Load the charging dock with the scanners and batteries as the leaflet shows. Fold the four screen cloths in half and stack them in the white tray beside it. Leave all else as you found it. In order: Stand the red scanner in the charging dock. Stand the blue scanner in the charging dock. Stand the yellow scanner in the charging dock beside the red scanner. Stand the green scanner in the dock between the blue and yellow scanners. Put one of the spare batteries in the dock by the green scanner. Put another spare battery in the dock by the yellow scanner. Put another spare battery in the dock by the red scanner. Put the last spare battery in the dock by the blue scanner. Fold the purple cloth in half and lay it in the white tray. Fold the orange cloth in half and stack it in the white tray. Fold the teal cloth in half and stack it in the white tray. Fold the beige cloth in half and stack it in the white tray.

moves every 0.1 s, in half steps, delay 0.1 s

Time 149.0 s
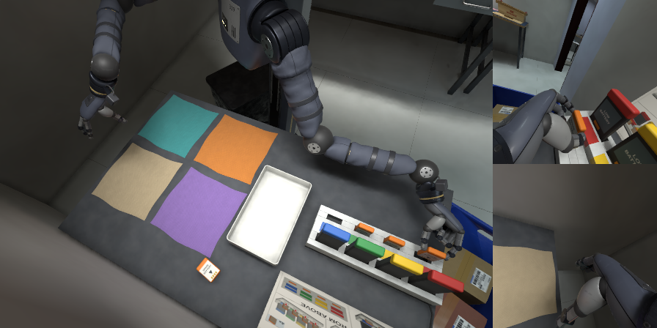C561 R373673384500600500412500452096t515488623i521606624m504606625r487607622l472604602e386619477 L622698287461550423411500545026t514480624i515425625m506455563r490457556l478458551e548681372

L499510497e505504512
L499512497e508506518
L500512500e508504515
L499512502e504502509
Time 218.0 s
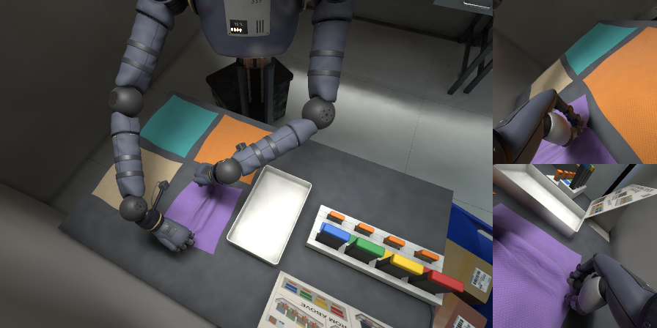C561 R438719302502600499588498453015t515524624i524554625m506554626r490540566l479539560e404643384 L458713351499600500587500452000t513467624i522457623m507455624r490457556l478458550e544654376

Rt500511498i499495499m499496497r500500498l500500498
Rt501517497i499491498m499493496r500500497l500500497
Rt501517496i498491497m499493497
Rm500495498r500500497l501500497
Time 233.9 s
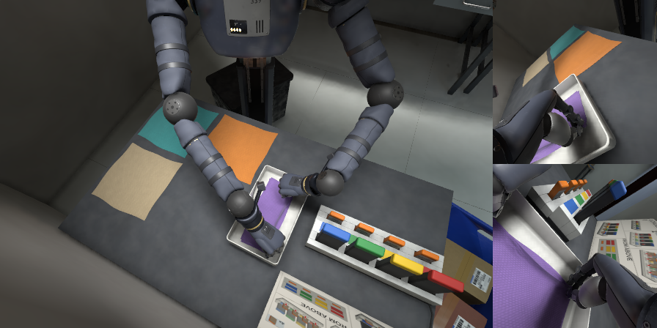C561 R506717294489597477589500455000t516535625i524549625m507548626r490543556l478542551e446641373 L526716342500600500589500455000t513467624i522457623m507455624r490457556l478458550e593651388

Rt499501499i500509501m500510499r500499504l501499503 Lt503495498i501488502m500490500r500501504l501501503
Rt499494500i501514501m500516500r500498508l501498507 Lt502504500i502481502m500482501r500502508l501502507
Rt499491501i500515501m500516500r500499505l500499505 Lt502507501i501481502m499483501r500501505l500502505
Rt499492501i500510500m500512500 Li500485500m499487501l500501503
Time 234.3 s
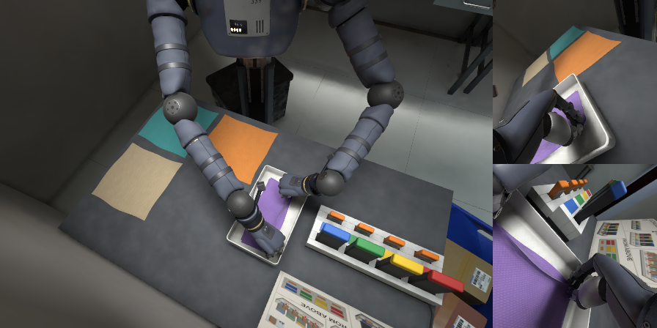C561 R506717294489597477589500455005t516536624i524556626m506556625r490541560l479540554e446641373 L527717342500600500589500455003t515464623i523447625m507446624r490458560l479460554e593651388

R502500501i500504499m500508499r500500502l500500502 Li500494500m499495501r500500502l500500502
Rt500499500m500505500 Lt500501500m500499500
Rr500500502 Lr500500502
Rr500500502l501500501 Lr500500502l501500502
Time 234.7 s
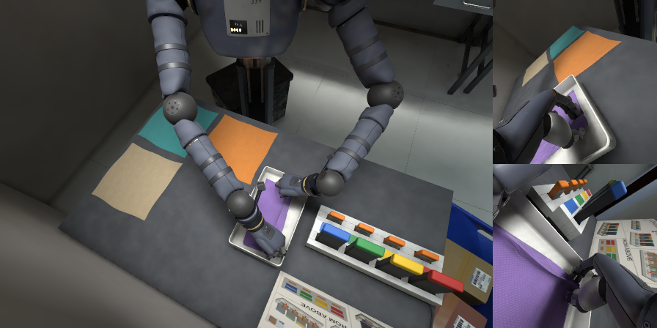C561 R506717294489597477589500455024t515528625i524566625m506568625r490540564l478539558e446641373 L527717342500600500589500455023t516472625i524434625m506434625r490459564l478461558e593651388

Rm500500501
Lr500501501
Rm500499500
Rm500498500
R500494500m500498500 L500494500
R500488500m500498500 L503488499
R500480500 L503480499
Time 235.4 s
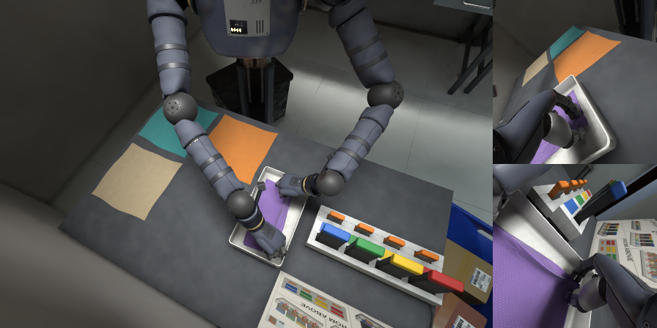C561 R507716294489597477589500455023t515528625i524566625m506567626r490540566l479539559e446641373 L527716342500600500589500455023t515472624i524434625m506434625r490460566l479461560e593651388

R500472500 L502472501
R500464500 L497464501
R497460501 L496462503
R493460505 L493462505
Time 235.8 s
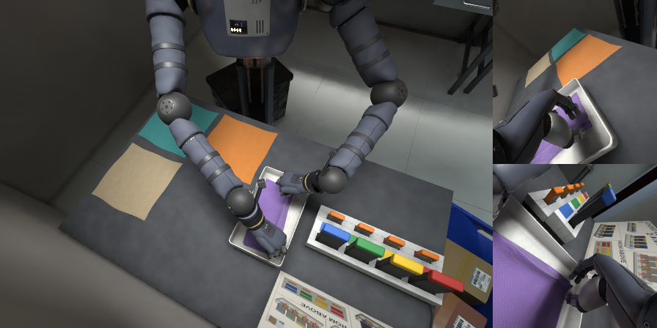C561 R507711294489597477589500455023t515528625i524566625m506566625r490540566l479539559e442639372 L527711342500600500589500455023t515472624i524434625m506434625r490460566l479461560e595649388

R488464505 L490464506
R491478504 L492476502
hold
hold
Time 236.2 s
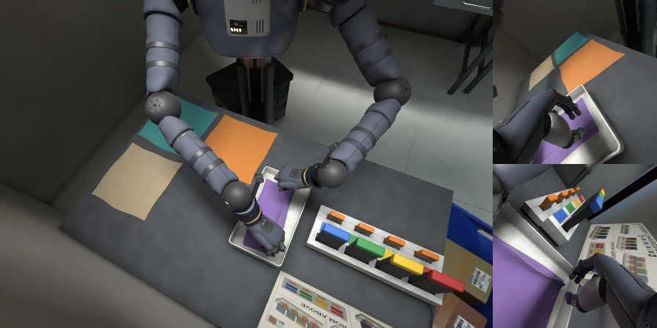C561 R505704295489597477589500455023t515528625i524566625m506566625r490540566l479539559e436636371 L525704343500600500589500455023t515472624i524434625m506434625r490460566l479461560e596647387

hold
hold
hold
L499500502
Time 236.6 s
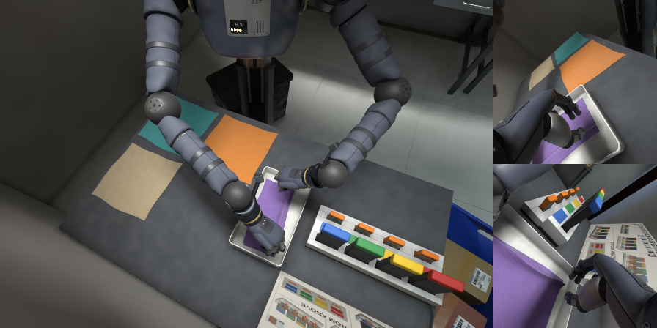C561 R505704294489597477589500455023t515528625i524566625m506566625r490540566l479539559e436636370 L525704342500600500589500455023t515472624i524434625m506434625r490460566l479461560e596647387

L499500502
hold
hold
R487498520503502499500t500492500i500508501m500508500 L488498523t500509500i500492500m500492500
R472496544505504498500t500485500i500515501m500515500 L475496546t500515500i500486500m500485500
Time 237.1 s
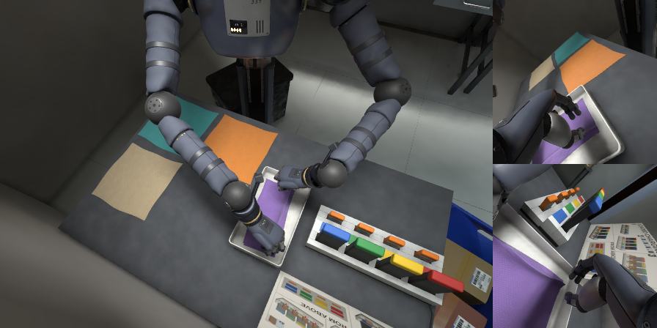C561 R505704294489597477589500455023t515528625i524566625m506566625r490540566l479539559e436636370 L525704343500600500589500455023t515472624i524434625m506434625r490460566l479461560e596647387

R458494564506506497500i500513500 L465496565
R453494577507506495500e414540540 L459494576
R452496581507506495500e424562561 L456494581
R451496578509506496500e437568570 L459496580
